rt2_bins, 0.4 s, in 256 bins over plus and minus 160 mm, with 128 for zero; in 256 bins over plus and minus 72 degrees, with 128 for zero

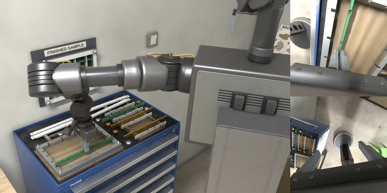R 488 12 497, 0 0 -100, 0 -100 0, 110. L 88 591 48, 0 0 -100, 55 84 0, 4. Base. Camera -797 114 850, 85 22 -49, 26 -96 3

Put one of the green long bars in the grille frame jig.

0 128 128 128 128 128 128 0 128 128 124 128 129 128 254 128 128 128
